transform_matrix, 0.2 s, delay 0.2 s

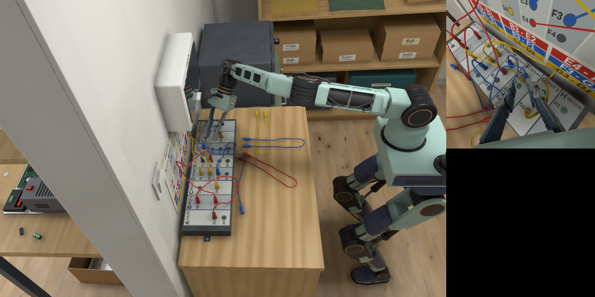R 735 -109 870, 33 47 -82, 83 -55 2, 28. Base. Camera 506 942 2005, 12 -65 -75, -99 -7 -10
matrix: 0.439 0.835 0.333 0.735 0.691 -0.550 0.469 -0.109 0.575 0.024 -0.818 0.870; gripper: 0.028
base: 0.000 0.000 0.000

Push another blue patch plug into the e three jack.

matrix: 0.023 0.949 0.314 0.708 0.832 -0.192 0.521 -0.079 0.555 0.249 -0.794 0.893
